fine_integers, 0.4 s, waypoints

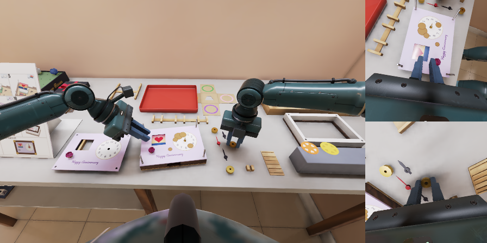R 457 -179 19, 1 0 -100, -34 -94 0, 22. L 443 119 77, 8 -63 -77, -99 -12 -1, 16. Base. Head 0 44. Camera 112 0 457, 72 0 -69, 0 -100 0
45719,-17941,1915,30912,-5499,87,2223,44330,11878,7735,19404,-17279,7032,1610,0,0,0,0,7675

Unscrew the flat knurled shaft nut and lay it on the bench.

45781,-17972,1082,30983,-5243,106,3626,44326,11875,7728,19399,-17264,7078,1610,-20,10,0,-2,7672
